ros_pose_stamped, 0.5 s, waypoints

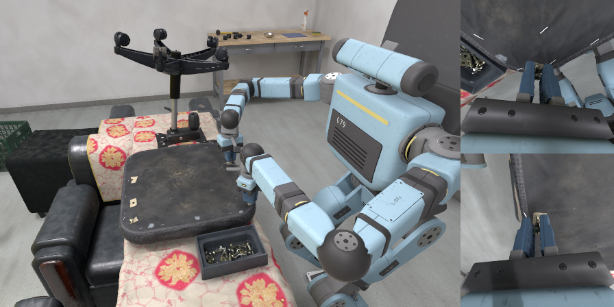R 522 -208 102, 0 0 -100, 98 21 0, 12. L 512 49 96, 0 0 -100, -72 -70 0, 12. Camera 748 767 753, -19 -82 -54, -97 23 0
right_pose: {position: {x: 0.5224, y: -0.2084, z: 0.1017}, orientation: {x: 0.630, y: 0.777, z: 0.002, w: 0.000}}
right_gripper: {position: 0.0117}
left_pose: {position: {x: 0.5116, y: 0.0490, z: 0.0965}, orientation: {x: -0.921, y: 0.390, z: 0.001, w: 0.001}}
left_gripper: {position: 0.0118}

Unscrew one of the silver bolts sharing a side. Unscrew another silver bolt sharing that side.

right_pose: {position: {x: 0.5222, y: -0.2085, z: 0.1027}, orientation: {x: 0.094, y: 0.996, z: 0.002, w: 0.000}}
right_gripper: {position: 0.0001}
left_pose: {position: {x: 0.5115, y: 0.0489, z: 0.0976}, orientation: {x: -0.982, y: -0.188, z: 0.001, w: 0.002}}
left_gripper: {position: 0.0001}
